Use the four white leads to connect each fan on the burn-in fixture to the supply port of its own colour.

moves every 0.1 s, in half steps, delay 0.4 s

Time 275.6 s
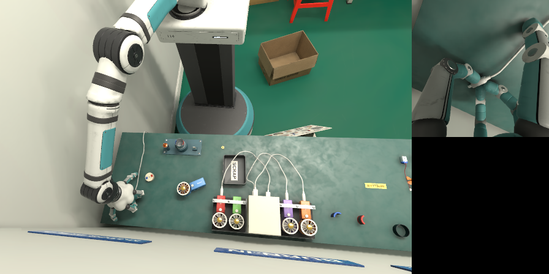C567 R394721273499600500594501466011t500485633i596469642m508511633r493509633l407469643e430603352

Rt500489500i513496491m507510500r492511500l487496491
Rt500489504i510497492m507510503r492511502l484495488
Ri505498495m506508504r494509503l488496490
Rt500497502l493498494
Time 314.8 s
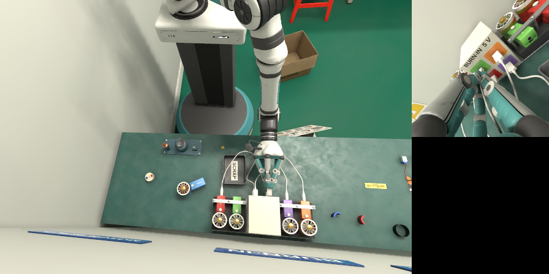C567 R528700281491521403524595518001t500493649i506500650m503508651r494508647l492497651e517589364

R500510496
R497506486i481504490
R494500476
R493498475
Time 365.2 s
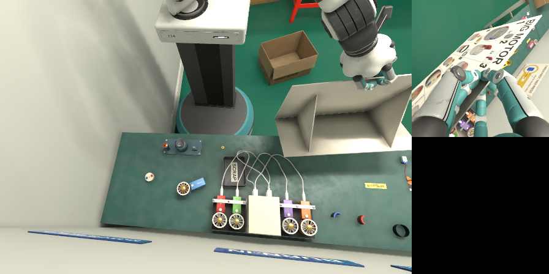C567 R592632332561579498496500400012t500489645i509499646m509515646r492513647l490497647e494532401

R496538490
R498534499
R499528504
R497520503
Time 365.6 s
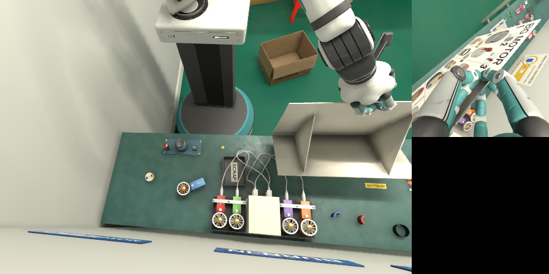C567 R588636317561579496494500400012t500489645i509499646m509515646r492513647l490497647e496538391

hold
R497500503l504504497
hold
hold
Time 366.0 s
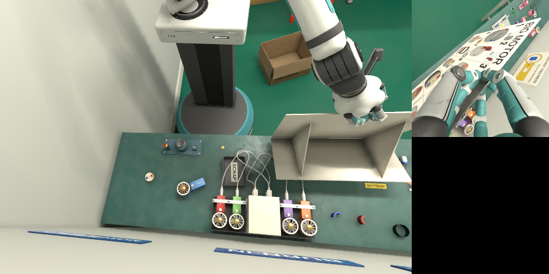C567 R588644316561579496493500400012t500489645i509499646m509515646r492513647l490497647e498541388

hold
hold
hold
hold
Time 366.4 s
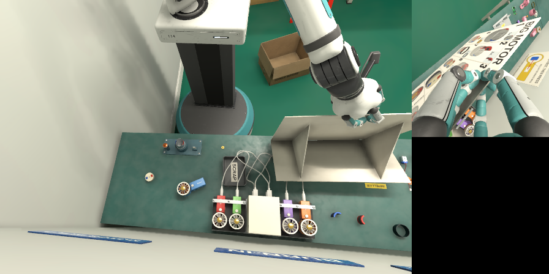C567 R588645316561579496493500400012t500489645i509499646m509515646r492513647l490497647e498541388

hold
hold
hold
hold
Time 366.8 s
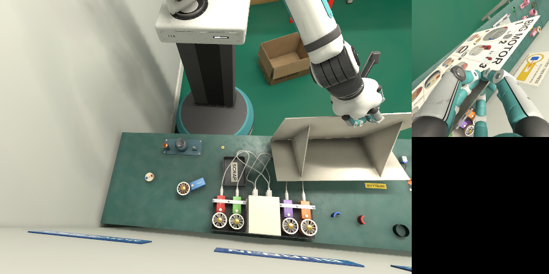C567 R588645316561579496493500400012t500489645i509499646m509515646r492513647l490497647e498541388

hold
hold
hold
hold
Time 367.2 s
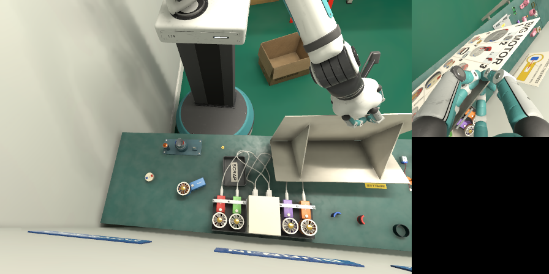C567 R588645316561579496493500400012t500489645i509499646m509515646r492513647l490497647e498541388

hold
hold
hold
hold
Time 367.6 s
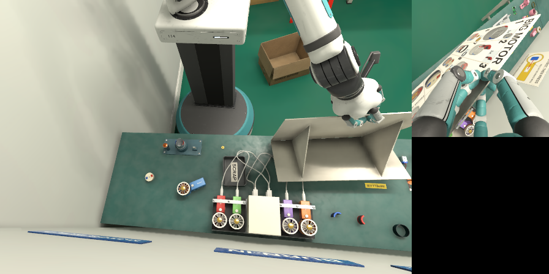C567 R588645316561579496493500400012t500489645i509499646m509515646r492513647l490497647e498541388

hold
hold
hold
Rt500501499
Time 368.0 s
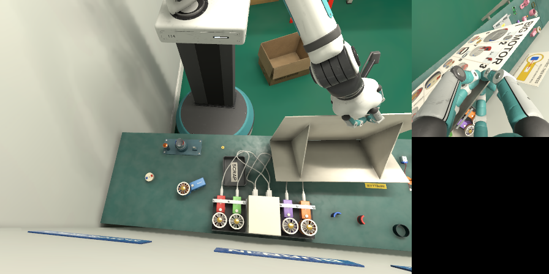C567 R588645316561579496493500400012t500489645i509499646m509515646r492513647l490497647e498541388

hold
hold
hold
Rt500502499
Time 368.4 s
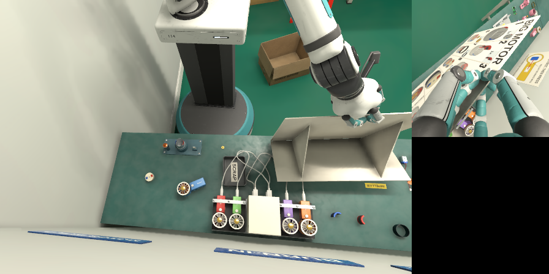C567 R588645316561579496493500400012t500489645i509499646m509515646r492513647l490497647e498541388

hold
hold
hold
hold
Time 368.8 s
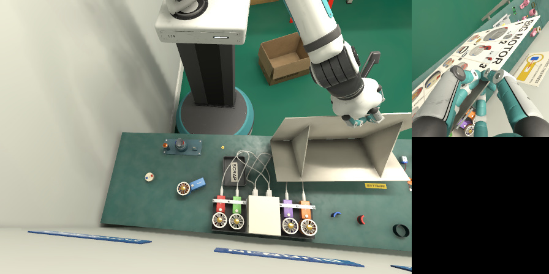C567 R588645316561579496493500400013t500489645i509499646m509515646r492513647l490497647e498541388

hold
Ri496502498
hold
hold
